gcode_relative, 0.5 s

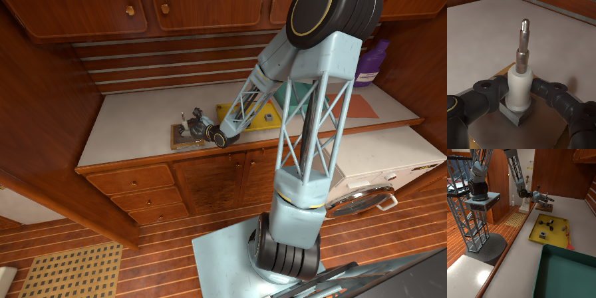R 693 146 991, 80 48 -34, 52 -85 3, 21, tips 0 -26 175, 30 95 176, 0 19 177, -30 95 176. Base. Camera 12 179 1593, 60 -20 -77, -32 -95 0

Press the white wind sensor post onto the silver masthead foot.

G91 G1 X-0.7 Y-0.3 Z-2.3 A0.0 B0.0 C0.0 S5.9
